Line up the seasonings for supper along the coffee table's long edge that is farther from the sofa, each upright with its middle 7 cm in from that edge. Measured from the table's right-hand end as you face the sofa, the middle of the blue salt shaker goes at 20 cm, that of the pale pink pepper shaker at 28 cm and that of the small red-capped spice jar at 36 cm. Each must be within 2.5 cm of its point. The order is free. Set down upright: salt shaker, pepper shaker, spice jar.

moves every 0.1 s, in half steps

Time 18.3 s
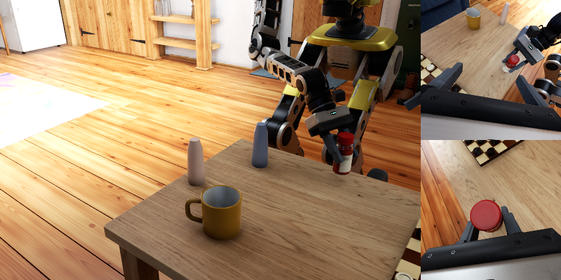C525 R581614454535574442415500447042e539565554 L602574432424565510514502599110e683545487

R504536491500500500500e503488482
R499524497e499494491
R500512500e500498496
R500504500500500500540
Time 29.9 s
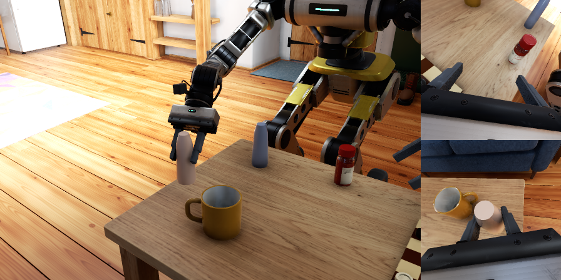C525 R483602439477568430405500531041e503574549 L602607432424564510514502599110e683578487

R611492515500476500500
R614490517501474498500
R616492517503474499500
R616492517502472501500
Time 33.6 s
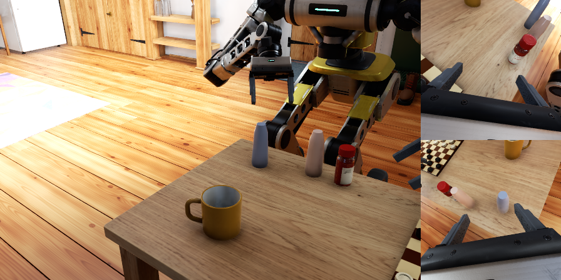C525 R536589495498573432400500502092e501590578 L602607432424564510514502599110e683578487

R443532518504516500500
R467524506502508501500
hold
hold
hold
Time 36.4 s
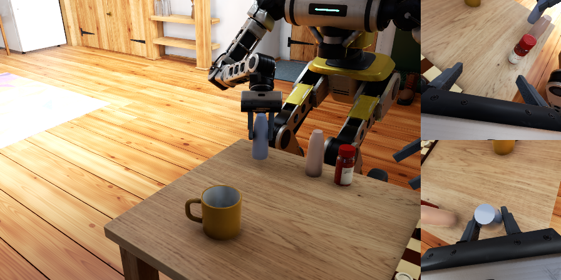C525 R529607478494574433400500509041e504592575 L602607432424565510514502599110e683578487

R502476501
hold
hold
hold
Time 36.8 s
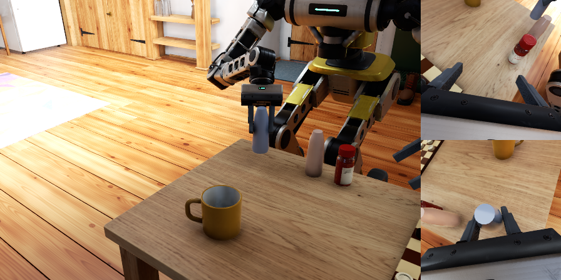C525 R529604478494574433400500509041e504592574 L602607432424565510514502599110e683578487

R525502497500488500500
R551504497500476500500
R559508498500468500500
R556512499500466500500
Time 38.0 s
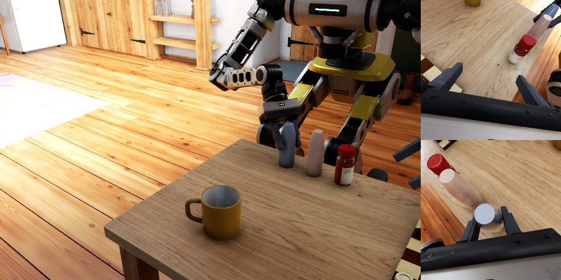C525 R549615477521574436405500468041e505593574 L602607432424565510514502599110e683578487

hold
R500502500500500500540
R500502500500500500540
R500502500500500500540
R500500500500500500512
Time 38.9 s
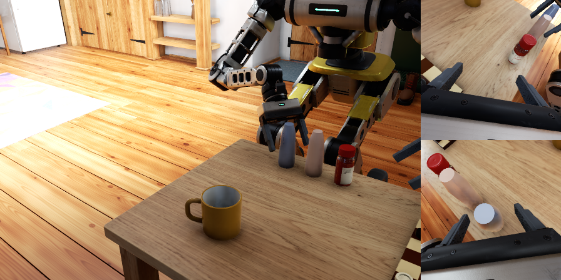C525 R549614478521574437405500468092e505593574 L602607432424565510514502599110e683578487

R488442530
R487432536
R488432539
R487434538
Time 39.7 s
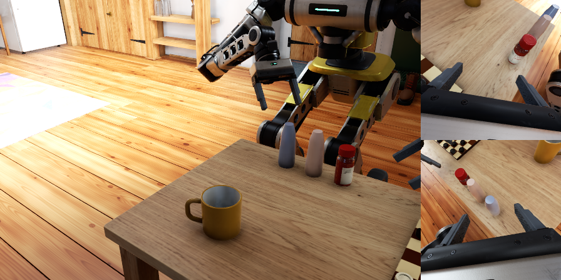C525 R544590491521574436405500468092e496585577 L602607432424564510514502599110e683578487

hold
hold
hold
hold
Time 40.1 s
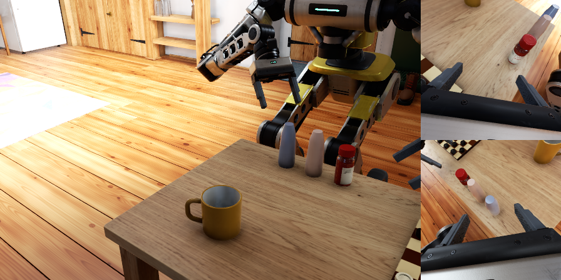C525 R544589491521574436405500468092e496585577 L602607432424564510514502599110e683578487

hold
hold
hold
hold
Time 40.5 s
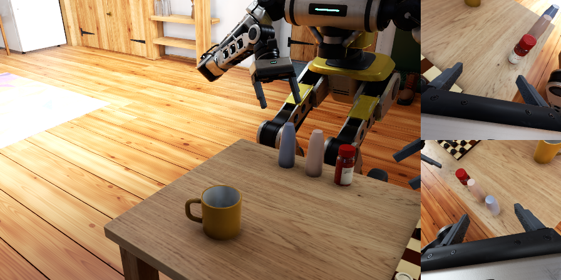C525 R544589491521574436405500468092e496585577 L602607432424565510514502599110e683578487

done
